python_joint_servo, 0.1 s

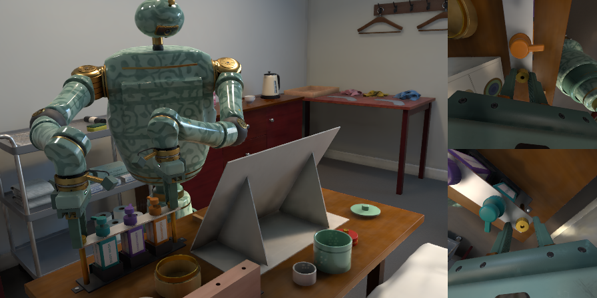R joints 79 23 -64 49 101 -114 157, 632 -260 124, 0 -2 -100, 99 -13 0, 40. L joints 65 -6 -55 71 97 -141 -144, 503 -38 126, 0 2 -100, -97 -24 0, 23. Torso joints 318. Base. Camera 1479 -130 534, -94 23 -27, 25 97 -4
right.servo_j([1.379, 0.397, -1.109, 0.858, 1.763, -1.982, 2.732])
right.gripper.move(0.040)
left.servo_j([1.129, -0.105, -0.955, 1.232, 1.697, -2.455, -2.513])
left.gripper.move(0.023)
torso.move(0.318)
base.move(0.000, 0.000, 0.000)

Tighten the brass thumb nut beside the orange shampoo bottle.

right.servo_j([1.380, 0.395, -1.110, 0.856, 1.763, -1.982, 2.732])
left.servo_j([1.118, -0.107, -0.940, 1.232, 1.694, -2.472, -2.826])
left.gripper.move(0.015)
